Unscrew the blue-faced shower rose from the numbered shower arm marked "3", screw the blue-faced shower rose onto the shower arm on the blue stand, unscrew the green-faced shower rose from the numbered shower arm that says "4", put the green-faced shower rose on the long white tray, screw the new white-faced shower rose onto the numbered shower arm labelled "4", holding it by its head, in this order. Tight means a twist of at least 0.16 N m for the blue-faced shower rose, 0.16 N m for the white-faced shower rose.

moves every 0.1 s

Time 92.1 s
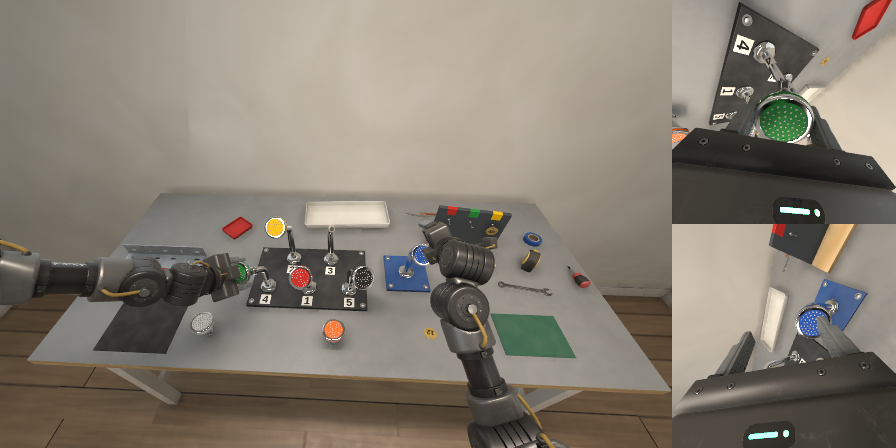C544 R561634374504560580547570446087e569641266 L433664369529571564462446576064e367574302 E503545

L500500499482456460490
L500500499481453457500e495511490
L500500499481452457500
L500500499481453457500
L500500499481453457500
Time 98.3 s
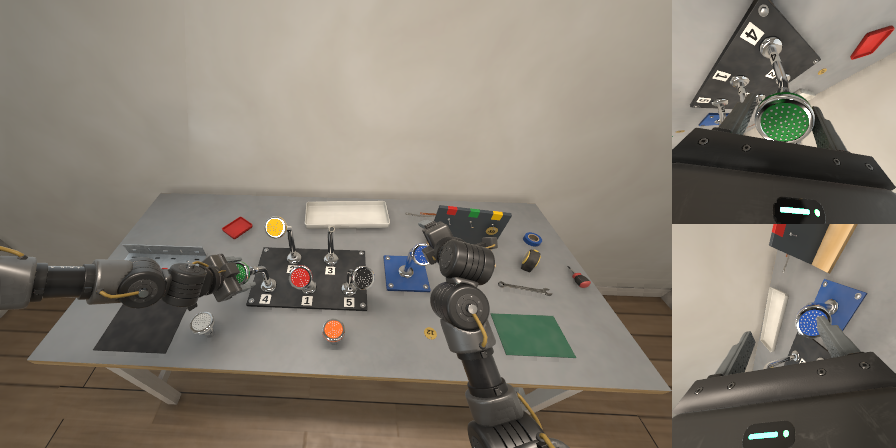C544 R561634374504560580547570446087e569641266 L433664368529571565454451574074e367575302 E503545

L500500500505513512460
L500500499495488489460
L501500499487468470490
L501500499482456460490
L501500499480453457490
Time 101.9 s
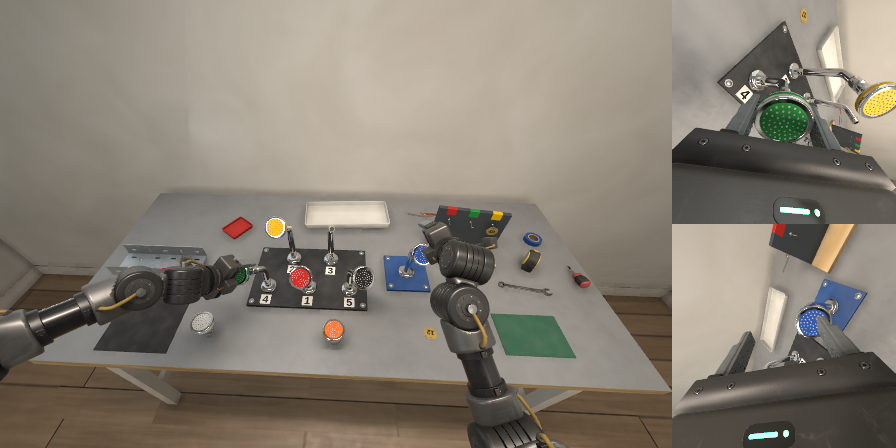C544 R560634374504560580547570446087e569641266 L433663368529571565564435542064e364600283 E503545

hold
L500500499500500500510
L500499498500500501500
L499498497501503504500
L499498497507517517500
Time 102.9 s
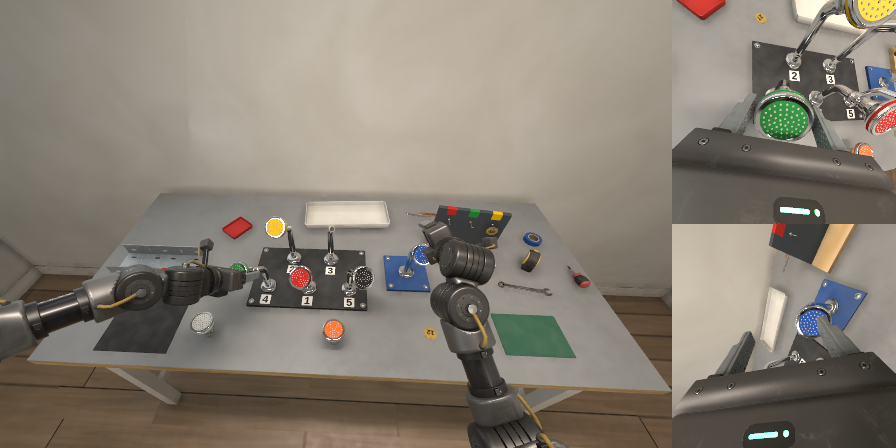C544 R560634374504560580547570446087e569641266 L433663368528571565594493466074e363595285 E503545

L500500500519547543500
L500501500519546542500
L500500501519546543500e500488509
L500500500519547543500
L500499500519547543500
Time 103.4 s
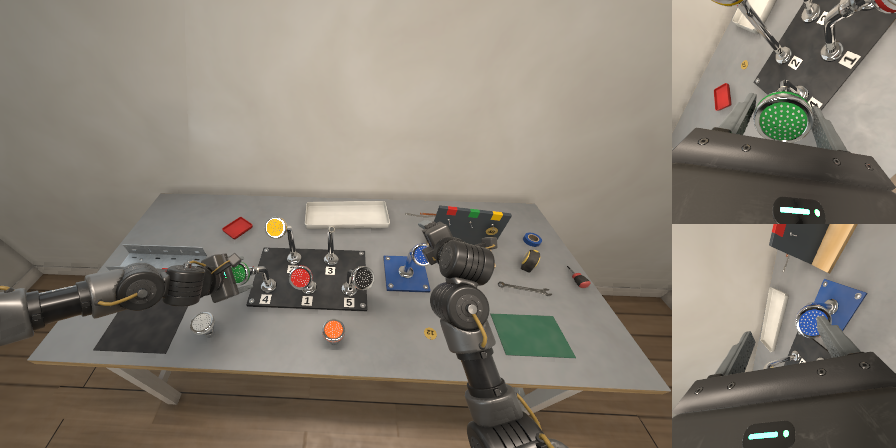C544 R560634374504560580547570446087e568641266 L433664368528571565526559424074e363590290 E503545

L500500499519547542500
L500500500519546542500
L500500500519547543500e501487510
L501500500519546543500
L501499500519546542500
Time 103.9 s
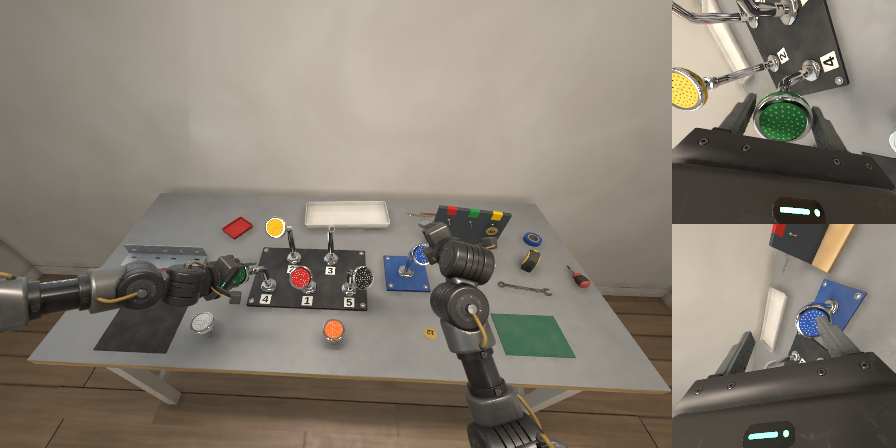C544 R561634374504560580547570446087e569641266 L433664368528571565431562463074e364584294 E503545

L501500500519546542500
L500500500519546542500
L500500500519547543500e503487510
L500500500519547543500
L500500500519546542500
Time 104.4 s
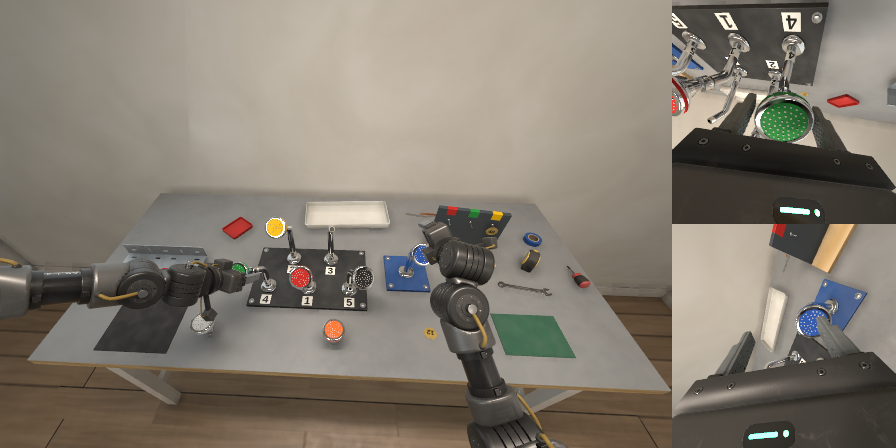C544 R561634374504560580547570446087e569641266 L433664368529571565409499542074e365579298 E503545

L500500499519546542500
L500500499519547543500
L500499500518544540460e505486511
L500500500512531528460
L500500500505513512460
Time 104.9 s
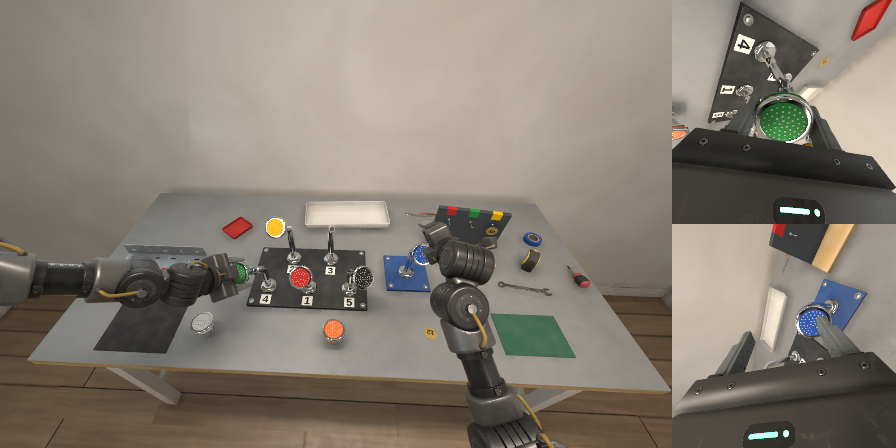C544 R561634374504560580547570446087e569641266 L433663368529571565468443576064e367574302 E503545

L501501499495488489490
L501500499486468471490
L501500499481456460490
L501500499480453457500
L501500499481452456500
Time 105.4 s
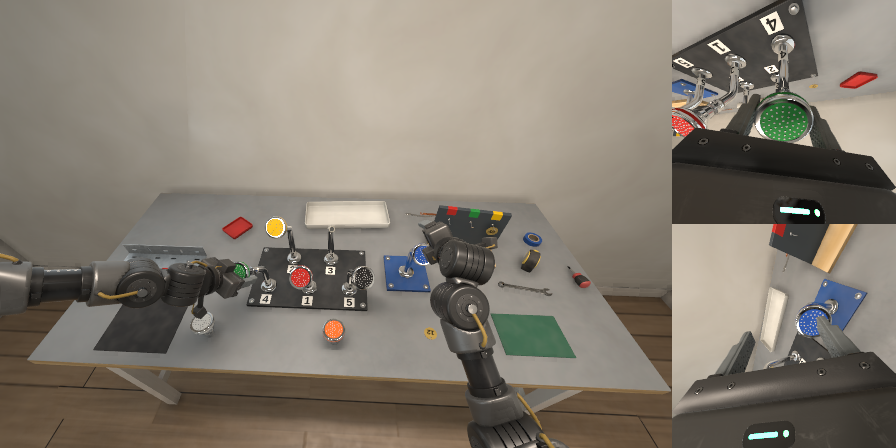C544 R561634374504560580547570446087e569641266 L433663368529571564413490549064e365578299 E503545

L501500499481453457500e497510492
L500500500481453457500
L500500500481453457500
L500500500481453457500
L500500500481453458500
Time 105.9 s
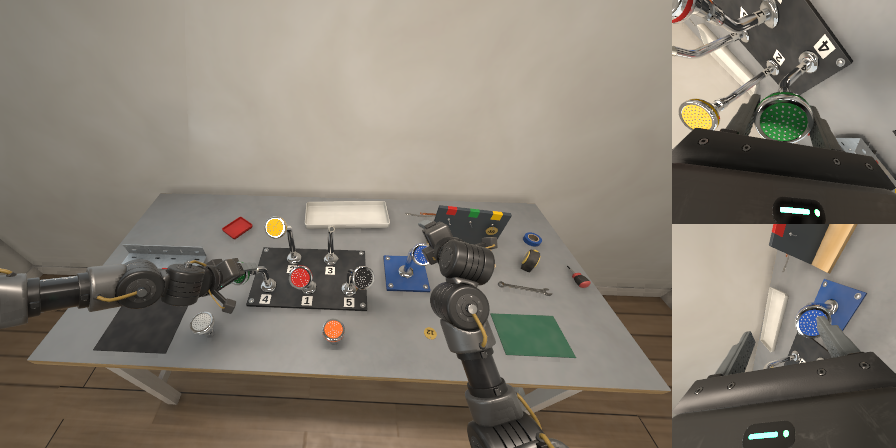C544 R560634374504560580547570446087e569641266 L433663368529571564424558470064e364583295 E503545

L500500500482453458500
L500500500481453457500e499510492
L500500499482453458500
L500500499481453457500
L500500499481453458500
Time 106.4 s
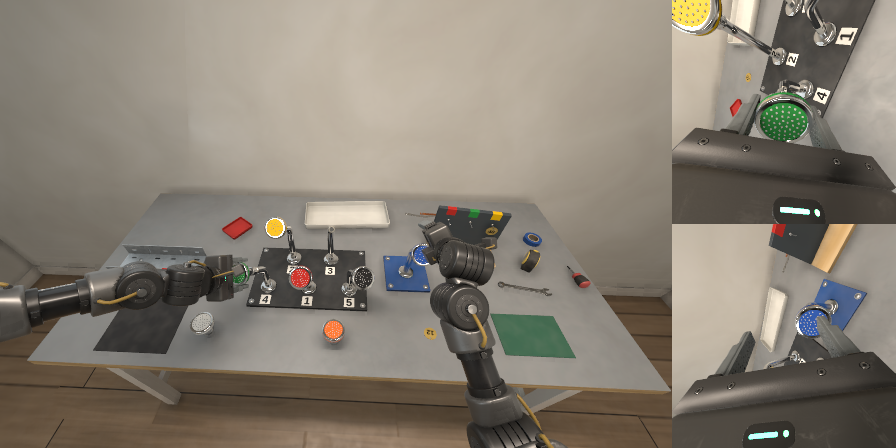C544 R560634374504560580547570446087e568641266 L433663368529571564516563424064e363588290 E503545

L500501499482453458500e499510493
L500500499482453457500
L499500498482453458500
L499500498482453458500
L499500498482453458500
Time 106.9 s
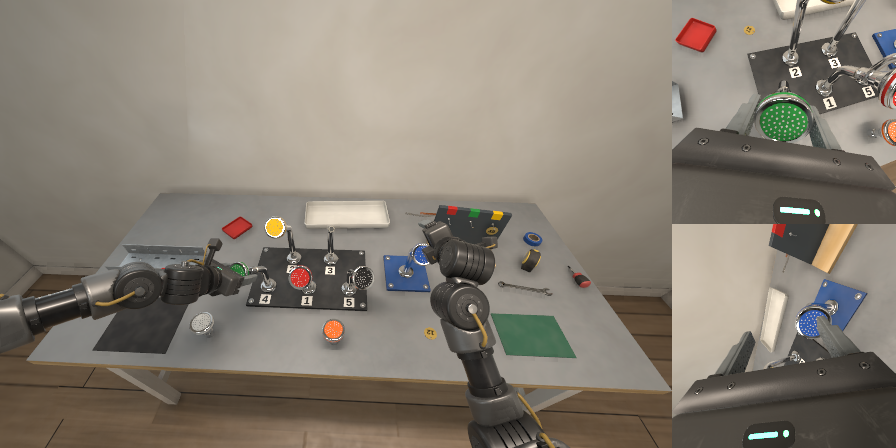C544 R560634374504560580547570446087e569641266 L433663368529571564591500459064e363593286 E503545

L499499497481452458500
L499499497481452458500e501510492
L499499497481452458500
L499499497482455460500
L499498497488469474500
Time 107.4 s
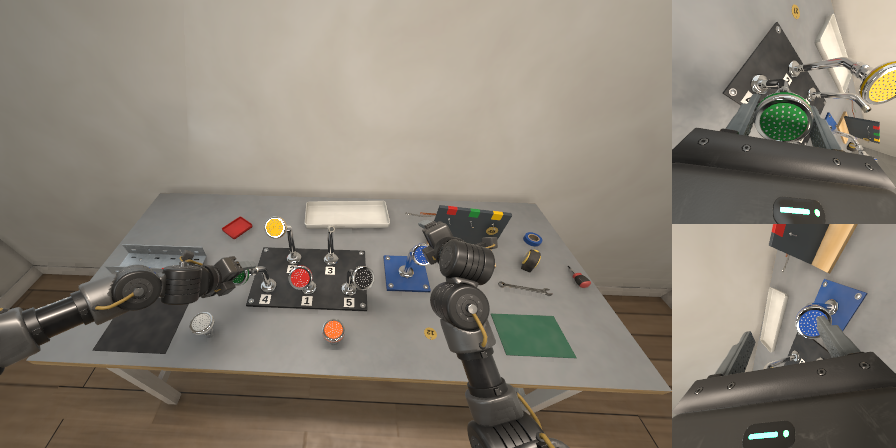C544 R560634373504560580547570446087e569641265 L433663367530571564575442530064e364598282 E503545

L500498497495486489500
L500498497499497498500
hold
hold
L500498496500500501500
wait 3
L500499498500500500500
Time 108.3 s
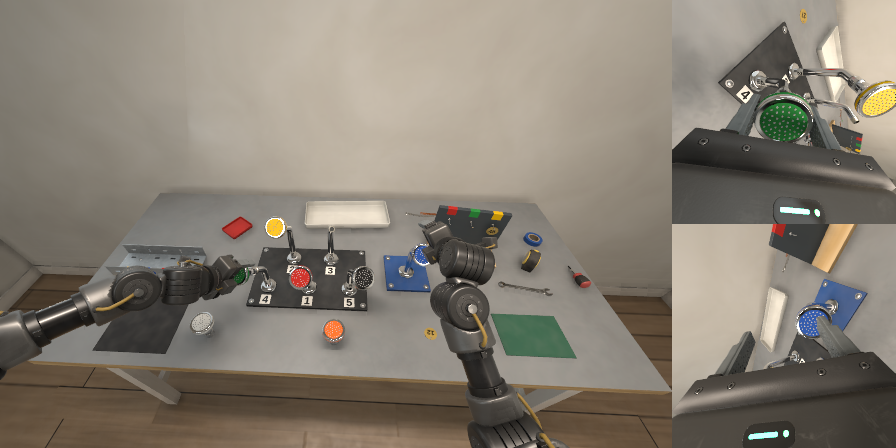C544 R561634373504560580547570446087e569641265 L433663367529571565564436542064e364599281 E503545

hold
hold
hold
L500499497500500501510
L499499497501503504500
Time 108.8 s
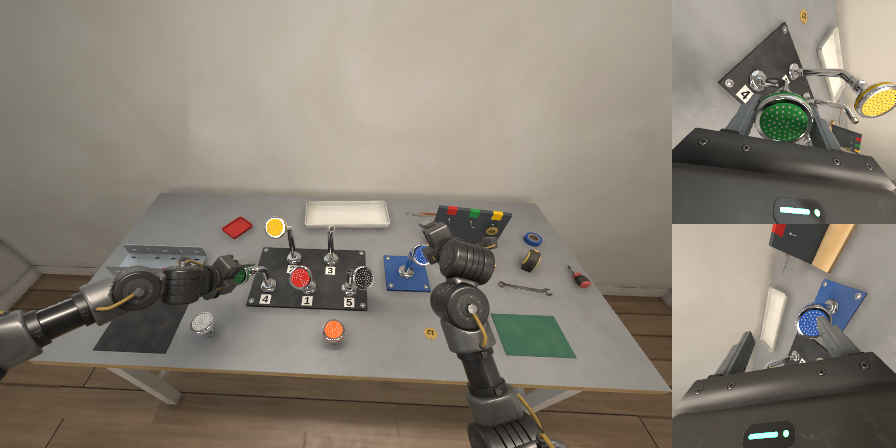C544 R561634374504560580547570446087e569641266 L433663368529571565564435542064e364600282 E503545

L499499497507517516500
L500499497513532530500
L501499500517541538500
L501501501518544540500
L500501502518544541500e498488509
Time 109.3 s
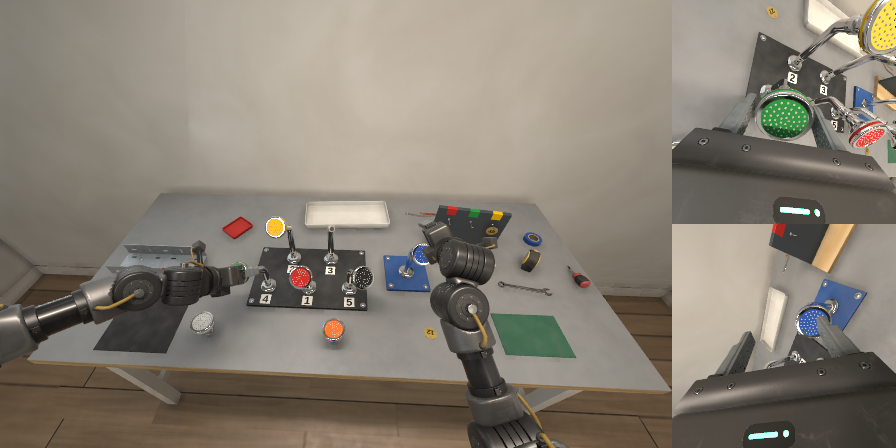C544 R560634374504560580547570446087e569641266 L433663367529571565595468493074e363597284 E503545

L500500501518544541500
L500500500518544541500
L500500500518544540500
L500500500518545540500
L500500501518544540500e500489508
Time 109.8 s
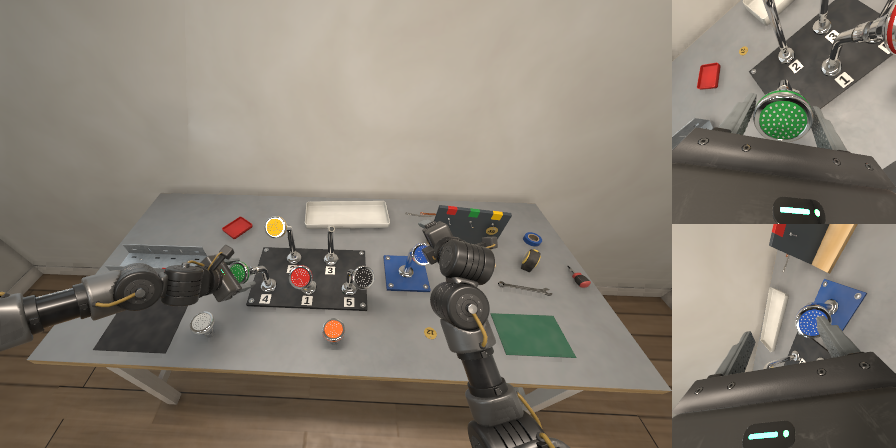C544 R560634374504560580547570446087e569641266 L433663368529571565561538431074e363592288 E503545

L500500500518544540500
L500500500518544540500
L500500499518544540500
L501500500518544541500
L500500500518544540500e501488509
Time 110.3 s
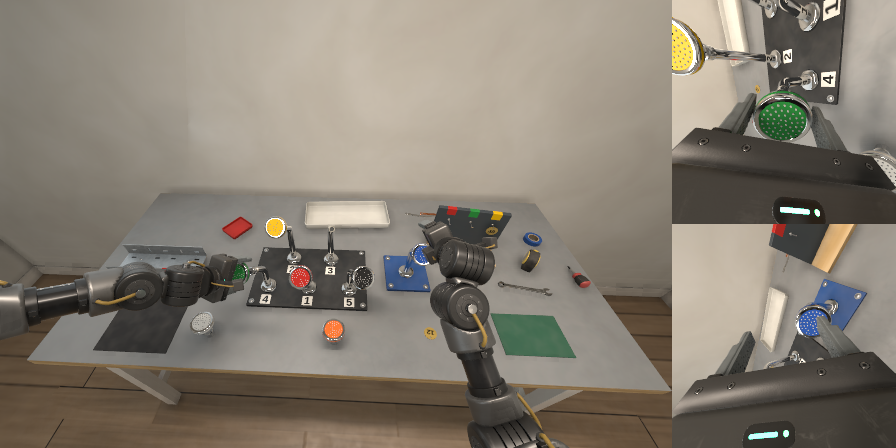C544 R560634374504560580547570446087e569641266 L433663368528571565460570441074e363587291 E503545

L501500500518544540500
L500499500518544540500
L500500499518544541500
L500500500518544540500
L500500500518544540500e503489509
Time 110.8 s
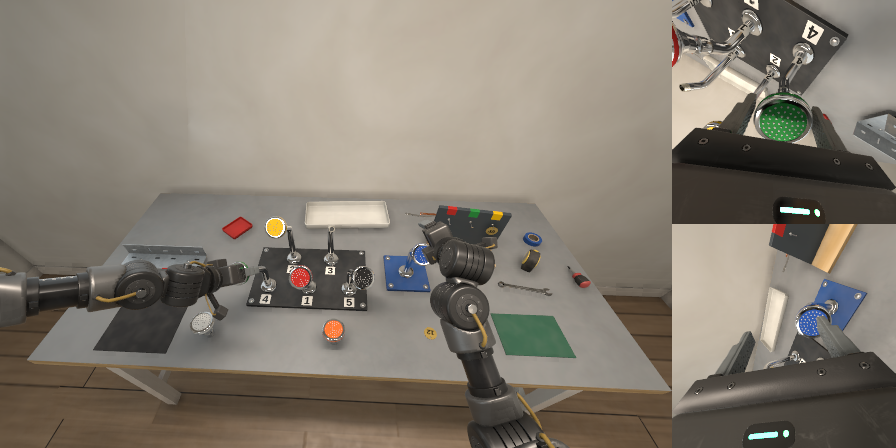C544 R560634374504560580547570446087e569641266 L433663368529571565406535503074e363582295 E503545

L500500500518544540500
L500499500518544540500
L501500500518544540500
L501499500517542538460
L500500499512529527460
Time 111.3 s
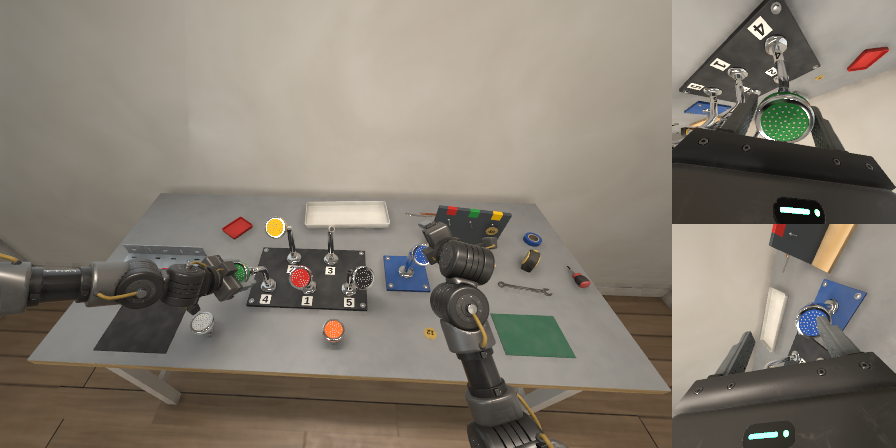C544 R560634374504560580547570446087e568641266 L433663368529571565439461569065e365577299 E503545

L499500499505512511460
L500500499495488489490e500501500
L500500499487469472490
L500500499483458462490
L500500499482456460500
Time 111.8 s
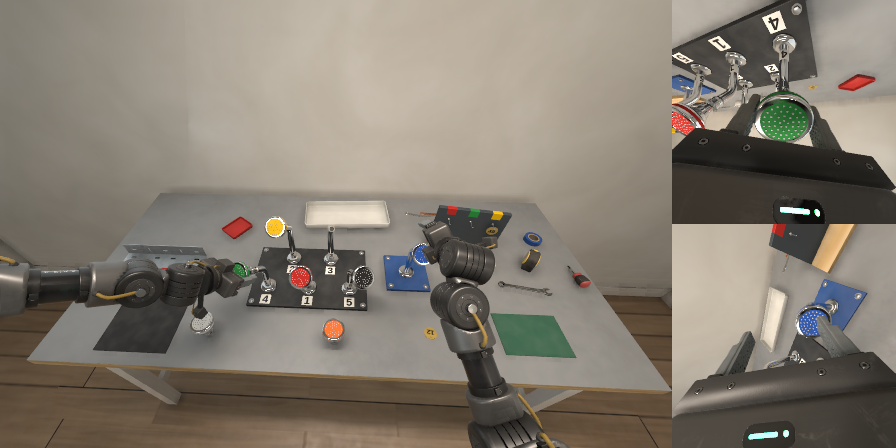C544 R560634374504560580547570446087e569641266 L433663368529571565412492547064e364578298 E503545

L500500499482456459500
L500500499482456459500
L500500499482456459500e498509493
L500500499482455460500
L500500499482455460500
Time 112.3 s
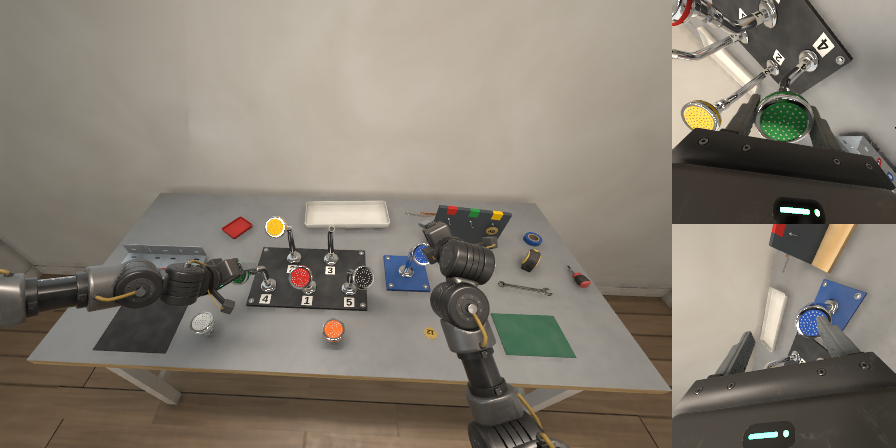C544 R560634374504560580547570446087e569641266 L433663368529571564417552480064e363583294 E503545

L500500499483456460500
L500500499482455460500
L500500499482456460500
L500500499482455459500e499508493
L500500499483455460500
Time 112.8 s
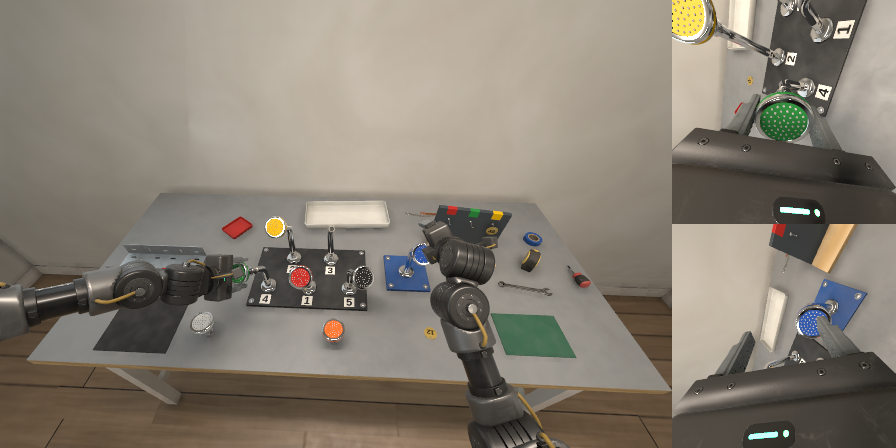C544 R560634374504560580547570446087e569641266 L433663368529571564498568426064e363588290 E503545

L499500499482455460500
L499500499483455460500
L499500498483455460500
L499500498483455460500
L499499498483455460500e500509492
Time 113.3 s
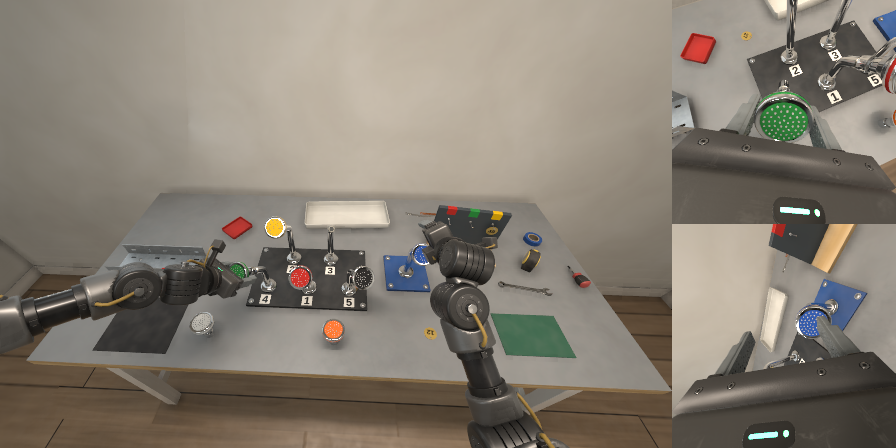C544 R560634374504560580547570446087e569641266 L433663367529571564586510450064e363593286 E503545

L499499498483455460500
L499499497483455460500
L499499497482455460500
L499498497482455460500
L499498496483458463500e501508494
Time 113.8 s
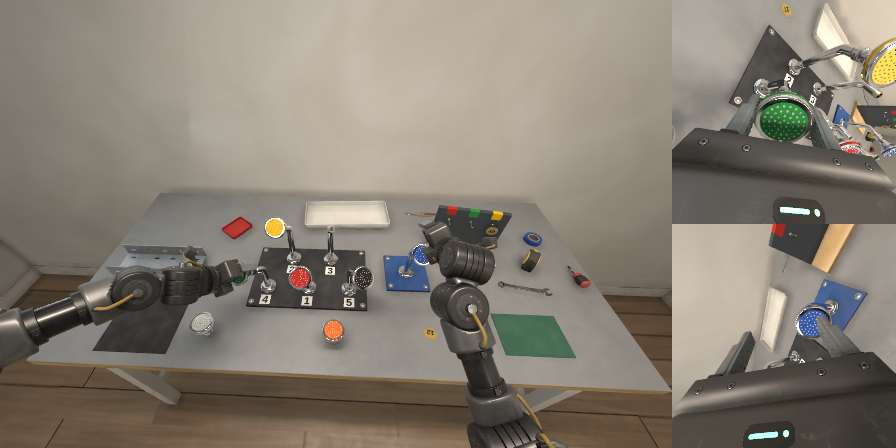C544 R560634373504560580547570446087e568641265 L433663367529571564580445524064e363598282 E503545

L499498496488471475500
L499499498
hold
hold
hold
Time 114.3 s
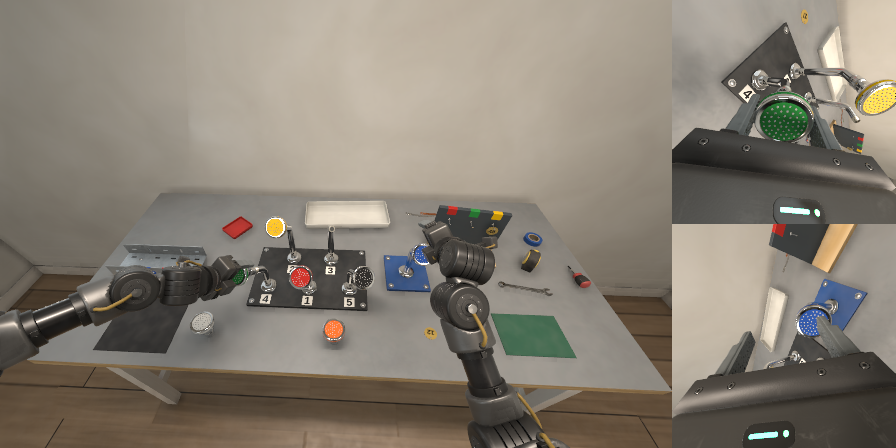C544 R560634374504560580547570446087e569641266 L432662367528571564565436542064e363599282 E503545

hold
hold
hold
L501499500
hold
hold
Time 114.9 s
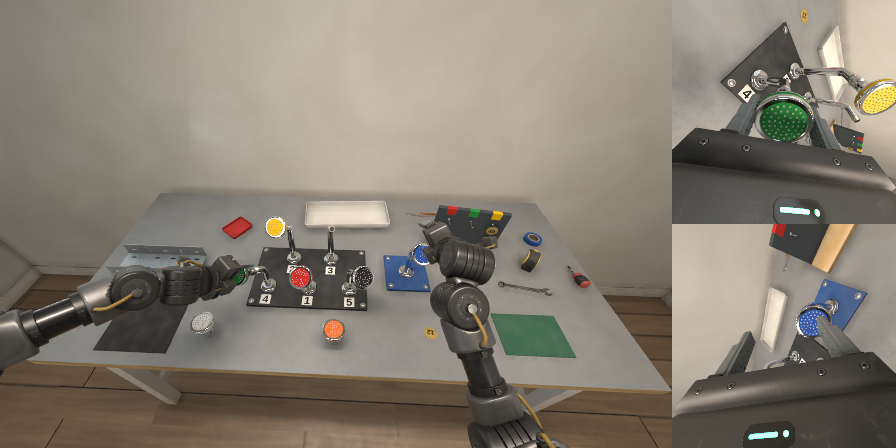C544 R561634374504560580547570446087e569641266 L433662367528571564565436542064e364599282 E503545

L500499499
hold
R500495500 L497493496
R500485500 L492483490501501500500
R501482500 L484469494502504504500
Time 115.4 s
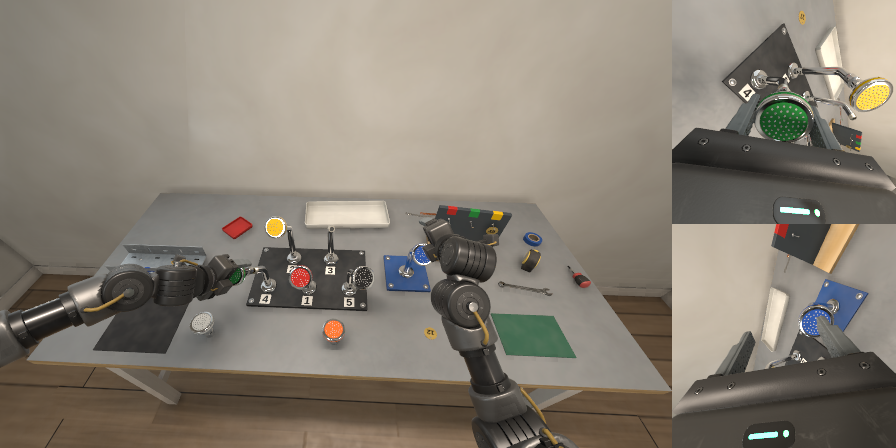C544 R560630374504560580547570446087e571640267 L431658364529571565566436541064e362597281 E503545

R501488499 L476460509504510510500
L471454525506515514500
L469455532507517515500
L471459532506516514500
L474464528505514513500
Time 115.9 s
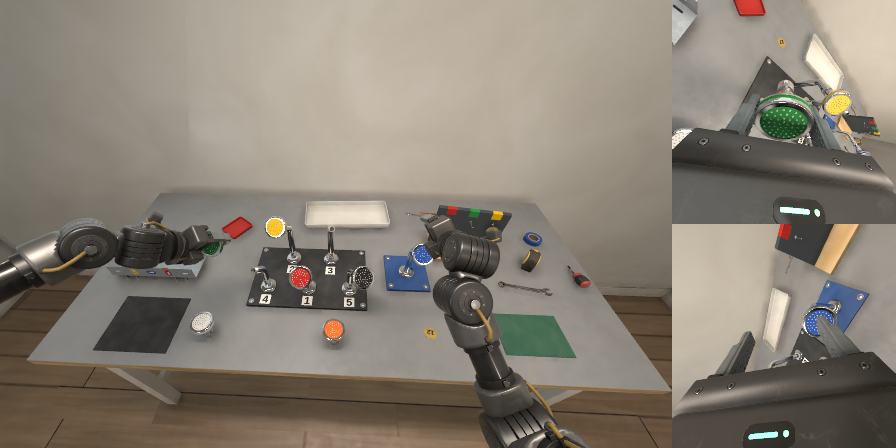C544 R561629374504560580547570446087e574639270 L417638376529571565585450517064e356584283 E503545

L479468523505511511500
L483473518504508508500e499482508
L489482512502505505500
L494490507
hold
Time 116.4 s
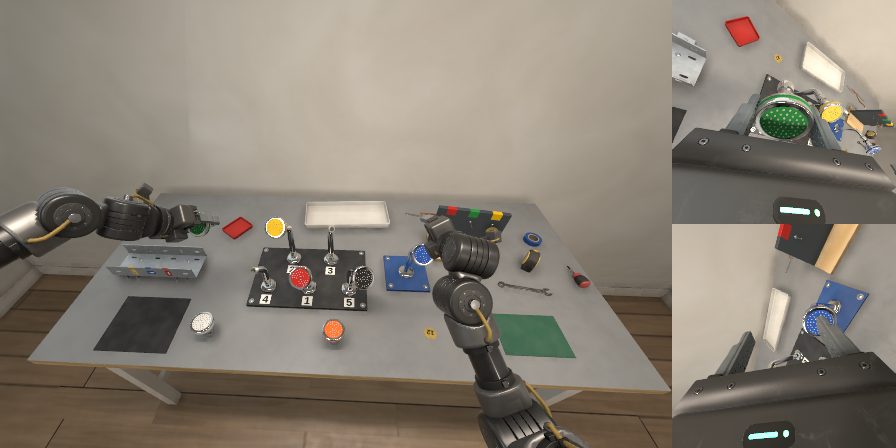C544 R561629374504560580547570446087e574639270 L411629383528571564591458506064e356577287 E503545

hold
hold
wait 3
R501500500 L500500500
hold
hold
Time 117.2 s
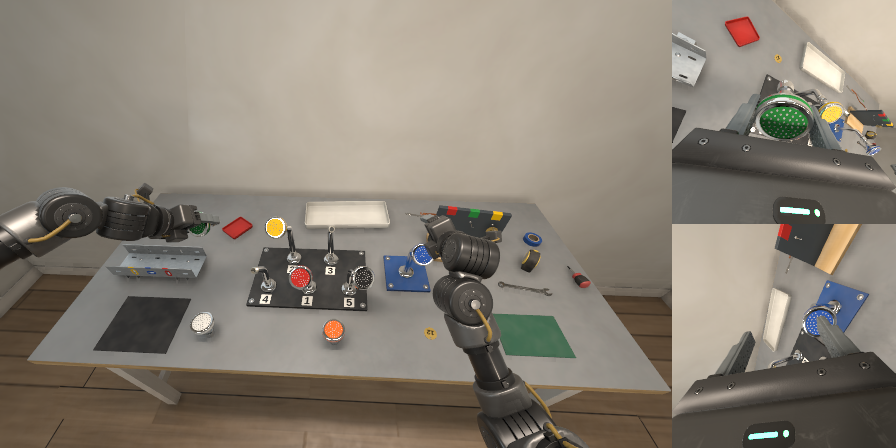C544 R561629374504560580547570446087e573639269 L411630383528571564591458506064e356577287 E503545

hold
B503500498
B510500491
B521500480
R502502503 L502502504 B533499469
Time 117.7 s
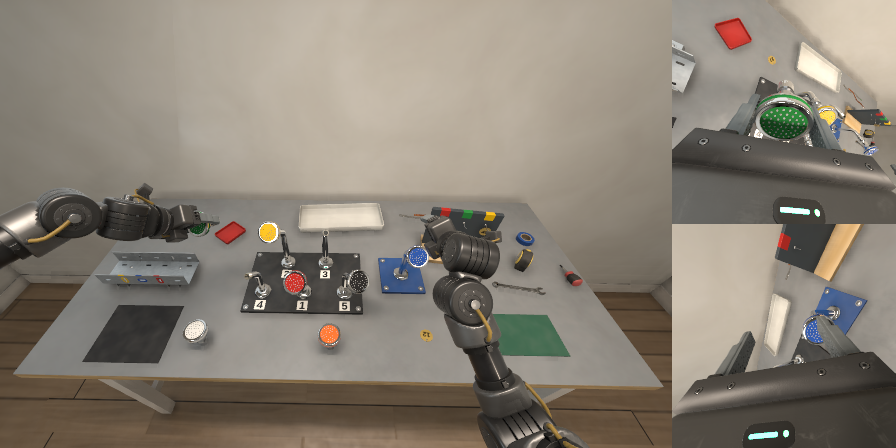C544 R561628374504559580547570446087e574640271 L411629383529570565591458506064e356577286 E503545

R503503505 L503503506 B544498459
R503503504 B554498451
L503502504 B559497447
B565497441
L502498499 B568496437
